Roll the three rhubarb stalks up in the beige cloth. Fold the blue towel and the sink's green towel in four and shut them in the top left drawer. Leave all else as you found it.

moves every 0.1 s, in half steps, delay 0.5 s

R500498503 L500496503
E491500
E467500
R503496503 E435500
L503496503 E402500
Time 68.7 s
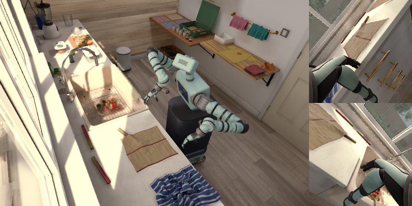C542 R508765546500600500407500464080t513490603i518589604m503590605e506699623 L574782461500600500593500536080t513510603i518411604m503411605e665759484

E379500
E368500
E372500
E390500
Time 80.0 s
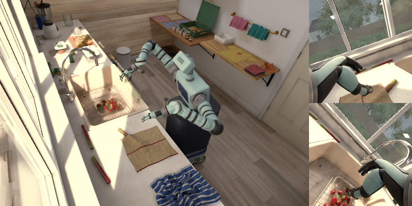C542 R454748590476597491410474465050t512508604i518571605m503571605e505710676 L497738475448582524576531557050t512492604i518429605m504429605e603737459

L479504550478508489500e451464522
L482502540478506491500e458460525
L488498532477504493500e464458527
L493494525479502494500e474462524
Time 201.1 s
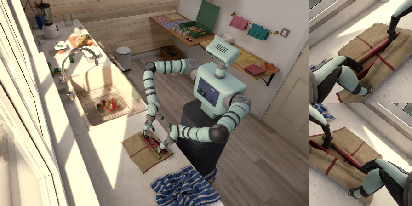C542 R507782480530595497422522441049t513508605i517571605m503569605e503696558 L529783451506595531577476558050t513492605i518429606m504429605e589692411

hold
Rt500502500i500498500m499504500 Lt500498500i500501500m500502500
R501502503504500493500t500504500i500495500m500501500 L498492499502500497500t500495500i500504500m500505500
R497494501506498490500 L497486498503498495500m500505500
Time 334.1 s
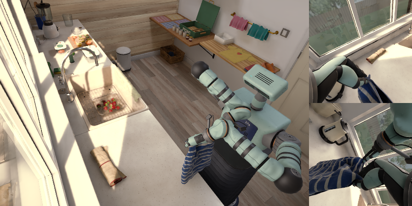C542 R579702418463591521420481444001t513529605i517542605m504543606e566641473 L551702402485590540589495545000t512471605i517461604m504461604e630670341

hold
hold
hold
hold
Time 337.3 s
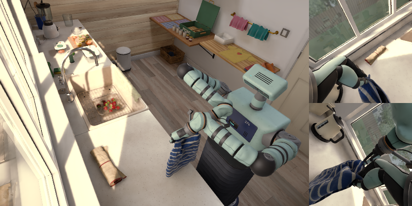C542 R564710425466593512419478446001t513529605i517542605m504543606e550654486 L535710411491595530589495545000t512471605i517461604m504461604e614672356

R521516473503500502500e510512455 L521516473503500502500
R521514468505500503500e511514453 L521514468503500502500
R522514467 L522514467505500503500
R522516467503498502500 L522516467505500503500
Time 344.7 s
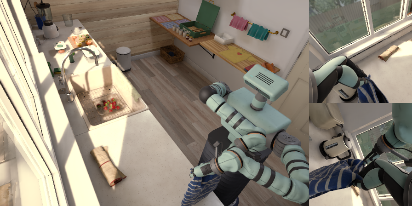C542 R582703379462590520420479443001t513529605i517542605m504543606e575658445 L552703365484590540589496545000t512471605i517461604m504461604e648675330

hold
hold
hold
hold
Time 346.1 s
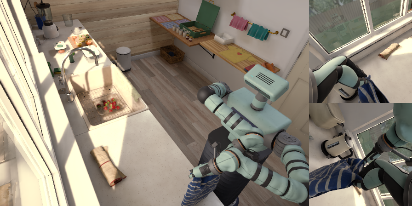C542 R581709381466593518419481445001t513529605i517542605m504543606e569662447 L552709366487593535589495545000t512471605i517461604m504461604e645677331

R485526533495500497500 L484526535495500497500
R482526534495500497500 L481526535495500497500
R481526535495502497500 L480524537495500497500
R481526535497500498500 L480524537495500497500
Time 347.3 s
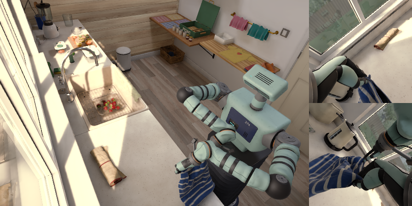C542 R570732400477597504417482448001t513529605i517542605m504543606e548676464 L541732384497598518589494546000t512471605i517461604m504461604e623682343

R484530530497500498500 L484530530496500500500
R486530531497500498500 L484530530497500498500
R486530531497500498500e480542542 L486530531495500497500
R484530530497500498500 L486530531
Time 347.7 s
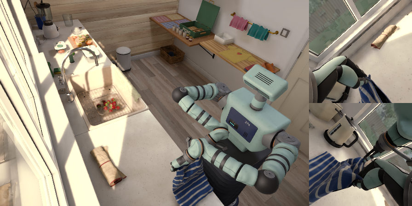C542 R566740407479598502416483449001t513529605i517542605m504543606e544682471 L537739391500599514588493546000t512471605i517461604m504461604e615685349

R484532530496500500500 L484532530496500500500
R484532530496500500500 L484532530496500500500
R485534533497500498500 L484532530497500498500
R485534533497500498500 L483532532497500498500
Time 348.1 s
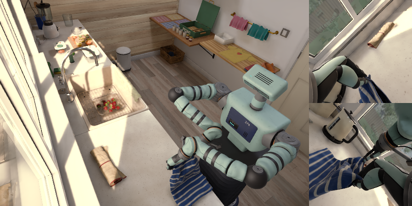C542 R562747414481598499416483449001t513529605i517542605m504543606e539690479 L534747397502599511588493547000t512471605i517461604m504461604e609689356

R483534532497500498500 L484534535496500500500
R482536534497500498500 L484536535496500500500
R485536533497500498500 L483536532
R486536531 L484536530498500499500
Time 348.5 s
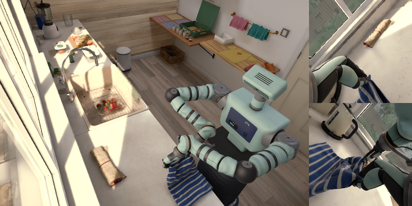C542 R558755420482598495416482450001t513529605i517542605m504543606e537698489 L530755404503600508588494547000t512471605i517461604m504461604e604694364

R484536530498500499500 L486536529498500499500
R486538529 L486536529
R486540529e506514534 L487540527499500502500
R487542527e506514529 L488544528
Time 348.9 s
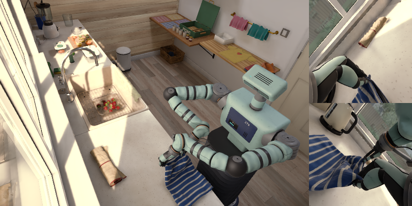C542 R554763428484598493415482450001t513529605i517542605m504543606e536704500 L525763411505600504588494547000t512471605i517461604m504461604e599700374

R489542523e506516525 L490540524
R492536518e505516519 L492534518
R496518511e503508511 L497518510
hold
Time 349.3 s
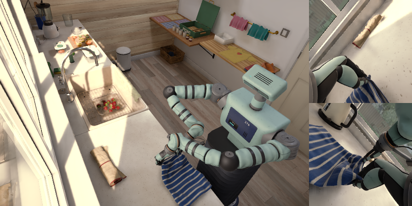C542 R550773434485598491415483450001t513529605i517542605m504543606e537709509 L521772418506600504588493547000t512471605i517461604m504461604e597707385

hold
hold
hold
hold
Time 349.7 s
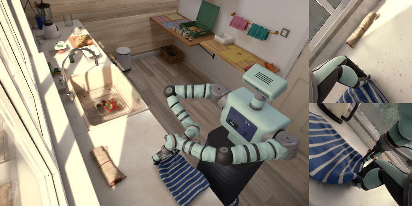C542 R547781439485598491415482450001t513529605i517542605m504543606e538712513 L518781423506600503588493547000t512471605i517461604m504461604e597713394

R504496498
R505496496 L506496497
hold
hold
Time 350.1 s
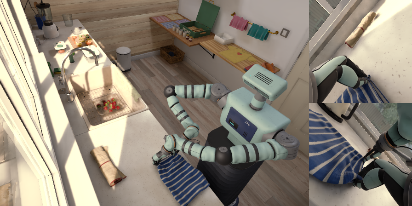C542 R547782439485598492415482450001t513529605i517542605m504543606e538712513 L518781423505600503588494547000t512471605i517461604m504461604e597713393

hold
L503496499
R503498499 L503498499
R503502499501500498500 L504504500
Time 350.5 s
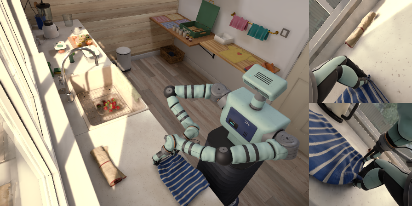C542 R547781439485598491415482450001t513529605i517542605m504543606e538712513 L519781423505600503588494547000t512471605i517461604m504461604e597713393

R503506499502500497500 L504512500499500502500
R503506499502500497500 L504516500
R503504499502500497500 L506514501499500502500
L504506500t502484494i500506497m500500499
R503498499 Lt501498499i501492501m499488501
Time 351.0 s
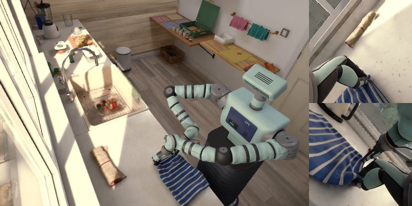C542 R547782439485598492415483450001t513529605i517542605m504543606e538712512 L519782423505600503588494547000t512471605i517461604m504461604e597714393

L504498498t501509500i501482502m499480502
Lt501513500i500480500m500481501
Lt501515500i500480499m500484500
Lt500511500i500484498m500493500
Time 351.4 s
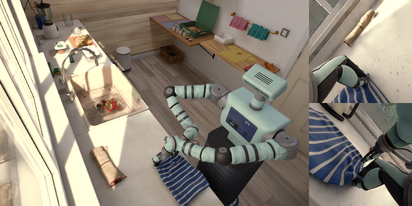C542 R547783439488599493415486450001t513529605i517542605m504543606e538712512 L519785423504600502588495547000t512471605i517461604m504461604e598716394

Lt500503500i500488498m500498500
L503498499t500499500i500493499
L501498498t500492500i500500501
L499498497t501485498i500509501m500503499
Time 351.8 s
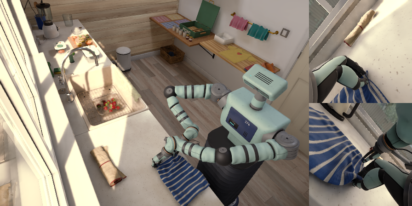C542 R547783439488599493415486450001t513529605i517542605m504543606e538712512 L519785423504600502588495547021t513478604i518446605m503443605e598716394

L499496497t501479495i500515500m500505499
L499496497t501481494i500514498
L498496496t501490497i500508499m500504499
L498496496t500500501i500501500m500502500
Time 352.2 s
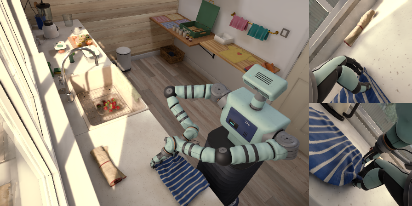C542 R547783439488599493415486450001t513529605i517542605m504543606e538712512 L519785423504600502588495547035t513484604i518432603m503439605e598716394

L498496496t499505503i500498502
L499496495t499506503i500497501m500500501
L499498497t499514503i500497501m500497501
L499498497t499516502i500495501m500494501
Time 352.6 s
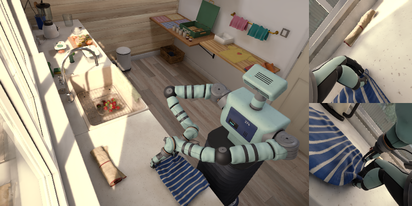C542 R547784439488599493415486450001t513529605i517542605m504543606e538712512 L518785422505600502588495547006t514464600i518446603m504444604e598716395

Lt499516502
L504494498t500512501
L505478496t500508500i500498500
L508460495499500502500
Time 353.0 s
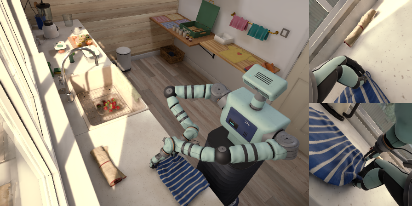C542 R547783439488599493415486450001t513529605i517542605m504543606e538712512 L517785421504600502588495547011t513468603i518444605m504445604e598717397

L511448493t500498500e496460467
L514444488499500502500t500495500i500501500m500502500
L522456483499500502500i500502500m500501500
L530470476499500502500t501490498i500506499m500503499
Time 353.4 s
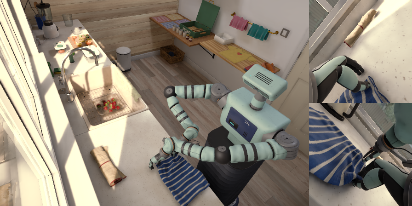C542 R547784439488599493415486450001t513529605i517542605m504543606e538712512 L516785421504600502588495547032t512484605i518440606m503439605e598716395

L542478469499498502500t500498500i500501500m500501500
L552482463499498502500t500499500i500499500
L564484459499498502500
L570486455499496502500
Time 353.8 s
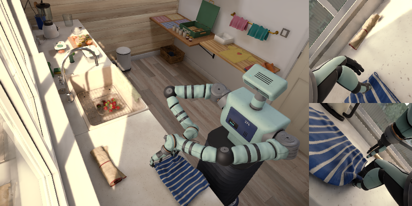C542 R547783439488599493415486450001t513529605i517542605m504543606e538712512 L518774419503600502588497547031t513484605i518440605m504440605e597707386

L576488454e530470434
L578490453
L576492457498498499500
L573496462
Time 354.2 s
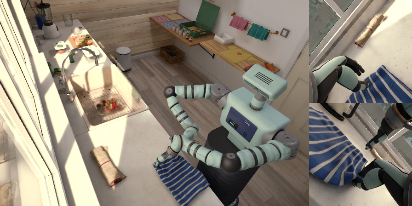C542 R547784439488599493415486450001t513529605i517542605m504543606e538712512 L527770412500600501588499548026t513480604i518442605m504441605e601701371

L575502467
L577508471
L580514475
L583520477
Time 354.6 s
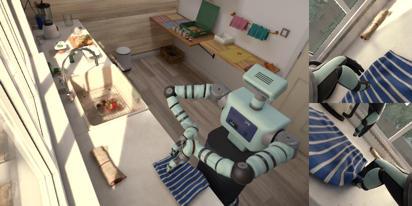C542 R547783439488599493415486450001t513529605i517542605m504543606e538712512 L544768402499600500587501550026t513480604i518441605m504441605e608696357

L584524480
L581526485
L571522486e525510477
L558518488
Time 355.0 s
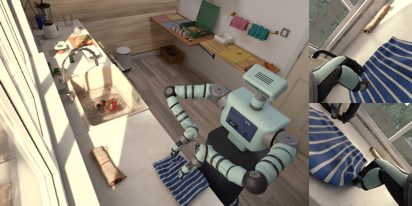C542 R547783439488599493415486450001t513529605i517542605m504543606e538712512 L560769395499600500587501550026t513480604i518441605m504441605e616694347

L534510494
L512502500
L504498500
hold
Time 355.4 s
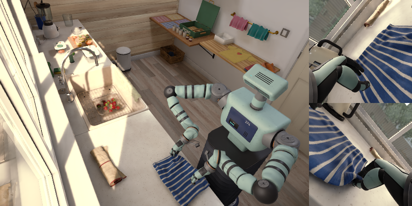C542 R547783439488599493415486450001t513529605i517542605m504543606e538712512 L578775391499600500587501550026t513480604i518441605m504441605e623697340

hold
hold
L502498501
hold
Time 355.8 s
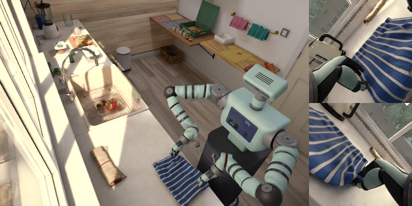C542 R547783439488599493415486450001t513529605i517542605m504543606e538712512 L584777390499600500587501550026t513480604i518441605m504441605e625698339

L500498500
hold
L502498501
hold
L492498490
L466500471
L445502451
L435504441
